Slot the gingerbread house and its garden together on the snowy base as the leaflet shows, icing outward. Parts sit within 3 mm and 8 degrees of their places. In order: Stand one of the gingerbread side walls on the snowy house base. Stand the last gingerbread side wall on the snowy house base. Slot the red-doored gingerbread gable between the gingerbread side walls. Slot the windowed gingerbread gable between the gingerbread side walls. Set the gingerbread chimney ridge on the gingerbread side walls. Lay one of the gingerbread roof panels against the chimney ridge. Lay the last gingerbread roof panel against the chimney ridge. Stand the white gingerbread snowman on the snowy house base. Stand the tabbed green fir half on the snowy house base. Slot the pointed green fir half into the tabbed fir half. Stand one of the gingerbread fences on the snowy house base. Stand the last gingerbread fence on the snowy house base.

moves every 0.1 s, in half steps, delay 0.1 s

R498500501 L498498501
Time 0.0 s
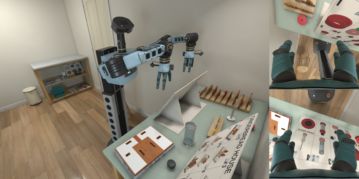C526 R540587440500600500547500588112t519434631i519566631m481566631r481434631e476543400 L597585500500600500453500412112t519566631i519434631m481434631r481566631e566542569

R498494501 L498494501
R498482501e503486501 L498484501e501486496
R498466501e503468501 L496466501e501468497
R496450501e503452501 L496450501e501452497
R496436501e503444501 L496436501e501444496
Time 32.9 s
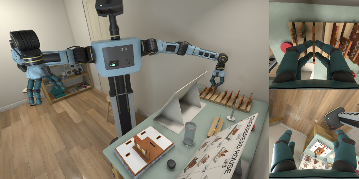C526 R402560372500600500524500597112t519434631i519566631m481566631r481434631e351532422 L656623495500600500572500431002t519508631i519490631m481491631r481509631e585550518

L474428416500504500500e500494500
L463430390500508500500
L453440374500516500500
L443450370501522502500
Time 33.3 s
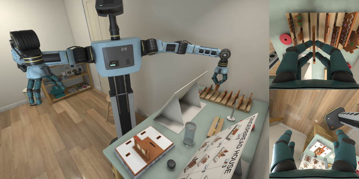C526 R402560373500600500524500597112t519434631i519566631m481566631r481434631e351532422 L652612481501600500570500429002t519508631i519490631m481491631r481509631e585548517

L434458368499528503500
L424462370499530503500
L413468376499534503500
L404472379499538503500
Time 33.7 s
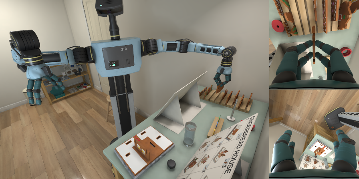C526 R402560372500600500524500597112t519434631i519566631m481566631r481434631e351532422 L642605458501600501558500419002t519508631i519490631m481491631r481509631e588544512

L396474386498540501500
L391476390498542501500
L385478397499544503500
L382480400499546503500
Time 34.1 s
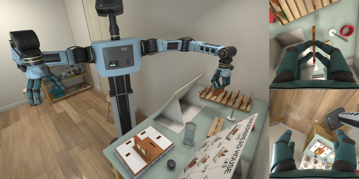C526 R402560372500600500524500597112t519434631i519566631m481566631r481434631e351532422 L625601439501600501538500408002t519508631i519490631m481491631r481509631e590541506

L379482403499546503500
L377482404499548503500
Re501500502 L377482406499548503500e507460423
L379480405499550503500
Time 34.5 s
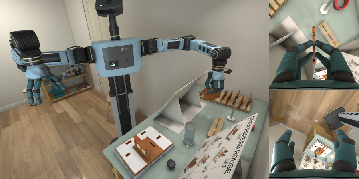C526 R402560372500600500524500597112t519434631i519566631m481566631r481434631e351532422 L605598422501600501512500401002t519508631i519490631m481491631r481509631e592537495

L382476402499550503500
L385476398499550503500
L390474393499548503500
L392476392499548503500
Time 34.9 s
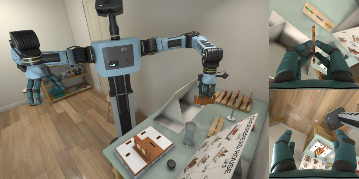C526 R402560372500600500524500597112t519434631i519566631m481566631r481434631e351532422 L586594405500600501484501401002t519508631i519490631m481491631r481509631e591529478

L388480393499548503500e457466379
L384488399499548503500e448470383
L375500411499546503500
L368512426498544501500
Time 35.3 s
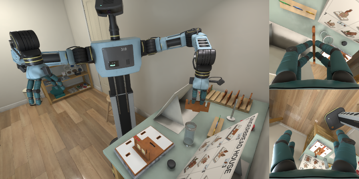C526 R402560372500600500524500597112t519434631i519566631m481566631r481434631e351532422 L568592387500600501457501410002t519508631i519490631m481491631r481509631e583524458

L360526441498542501500
L358536453498540501500
L358548464499538503500
L361556469499536503500
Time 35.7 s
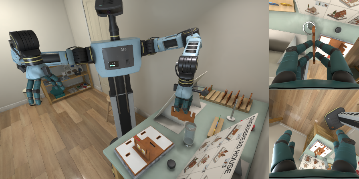C526 R402560372500600500524500597112t519434631i519566631m481566631r481434631e351532422 L545596376500600502437501423002t519508631i519490631m481491631r481509631e573525443

L369566477499532503500
L381572481497526503500e429530438
L400578487497522503500e435534449
L419580493498516501500e440538458
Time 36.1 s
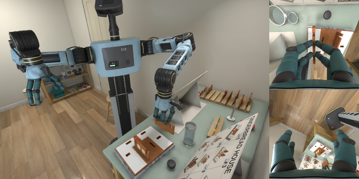C526 R402560372500600500524500597112t519434631i519566631m481566631r481434631e351532422 L524607372500600502424501435002t519508631i519490631m481491631r481509631e561530432

L443576495498510501500
L463572498
L481560500
L492548501
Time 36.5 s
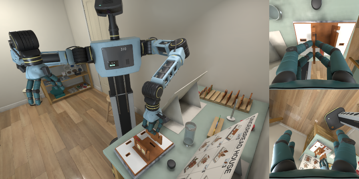C526 R402560372500600500524500597112t519434631i519566631m481566631r481434631e351532422 L514620370500600502420501439002t519508631i519490631m481491631r481509631e555537428

L496532501
L499520503
hold
hold
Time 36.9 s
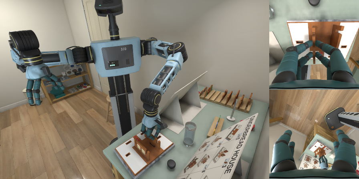C526 R402560372500600500524500597112t519434631i519566631m481566631r481434631e350532422 L513626370499600501420500439002t519508631i519490631m481491631r481509631e554540427

hold
hold
Lt500493497i500513493r500488494
hold
hold
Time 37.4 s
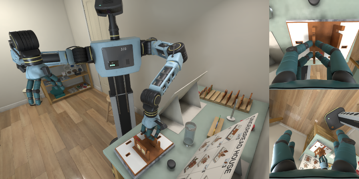C526 R402560372500600500524500597112t519434631i519566631m481566631r481434631e350532422 L513626370499600501420500439002t519508631i519490630m481491631r481509630e554540427

hold
L503498503
L506498504
hold
hold
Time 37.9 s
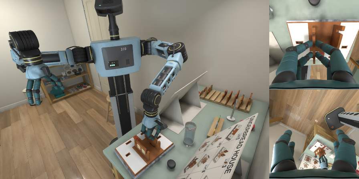C526 R402560372500600500524500597112t519434631i519566631m481566631r481434631e350532422 L513626370499600501420500439002t519508631i519490630m481491631r481509630e554539427

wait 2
L503500501
L504500501
L504502501499500503500
hold
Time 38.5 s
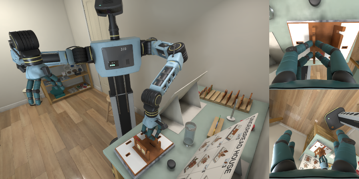C526 R402560372500600500524500597112t519434631i519566631m481566631r481434631e350532422 L514626370499600501420500439002t519508631i519490630m481491631r481509630e554540428

L503504503
L501504504
L501508504
L501508502
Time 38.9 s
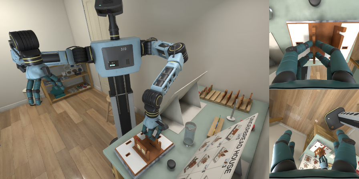C526 R402560372500600500524500597112t519434631i519566631m481566631r481434631e350532422 L514627370498600501420499439002t519508631i519490630m481491631r481509630e554540428

hold
hold
hold
Li500512495m500512495
hold
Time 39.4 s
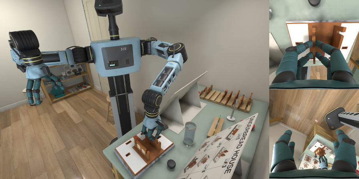C526 R402560373500600500524500597112t519434631i519566631m481566631r481434631e351532422 L514627370498600500420499439002t519508631i519490630m481491631r481509630e554540428

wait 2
L501500504
L501494504
L501492504498500501500
L499492504497500503500
L499494504
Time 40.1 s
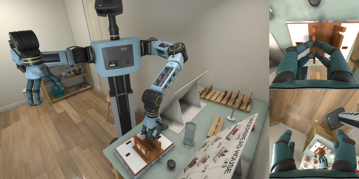C526 R402560372500600500524500597112t519434631i519566631m481566631r481434631e351532422 L514626370498600500420499439002t519508631i519490630m481491631r481509630e555540428

hold
hold
hold
hold
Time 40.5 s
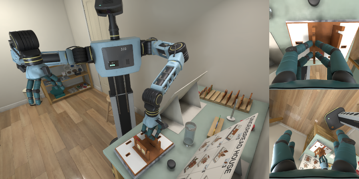C526 R402560372500600500524500597112t519434631i519566631m481566631r481434631e351532422 L513626370497600499420497439002t519508631i519490630m481491631r481509630e555540428

hold
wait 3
L501498502499500498500
L501500502501500496500
hold
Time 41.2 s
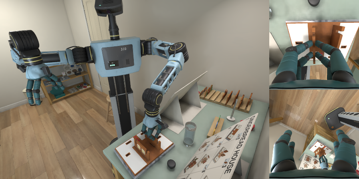C526 R402560372500600500524500597112t519434631i519566631m481566631r481434631e350532422 L513626370498600499420498439002t519508631i519490630m481491631r481509630e555539428

hold
L501504504
L501506504
L501508504
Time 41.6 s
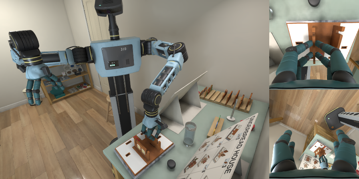C526 R402560372500600500524500597112t519434631i519566631m481566631r481434631e350532422 L513626370499600500420499439002t519508631i519490630m481491631r481509630e554540428

L501508502
hold
hold
hold
